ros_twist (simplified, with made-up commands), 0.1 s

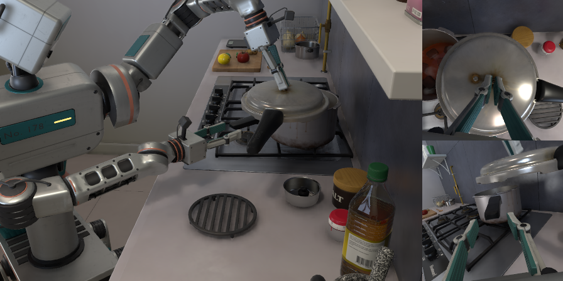R 454 454 1044, -4 100 -2, 100 4 0, 60. L 539 588 1184, 37 22 -90, 50 -87 -1, 6. Camera 1373 -286 1605, -72 53 -45, 60 80 -3

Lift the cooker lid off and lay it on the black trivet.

right_twist: {linear: {x: -0.030, y: -0.165, z: 0.005}, angular: {x: 0.00, y: 0.00, z: 0.00}}
right_gripper: {position: 0.060}
left_twist: {linear: {x: 0.066, y: -0.196, z: -0.050}, angular: {x: 0.00, y: 0.00, z: 0.00}}
left_gripper: {position: 0.000}
